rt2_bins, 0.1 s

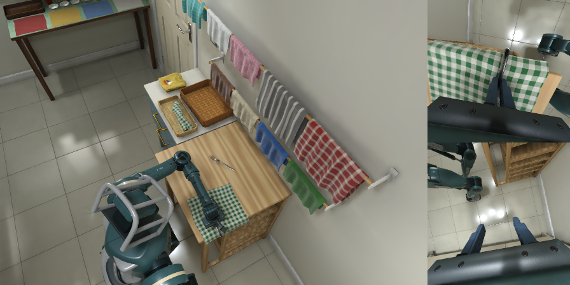R 331 -453 98, -1 34 -94, 100 0 -1, 60. L 392 -13 19, 15 -1 -99, -99 5 -15, 6. Base. Camera 76 -468 1510, 30 50 -81, 88 -48 3

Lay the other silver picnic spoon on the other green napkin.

0 128 128 128 128 128 128 116 128 128 128 128 128 128 245 128 128 128
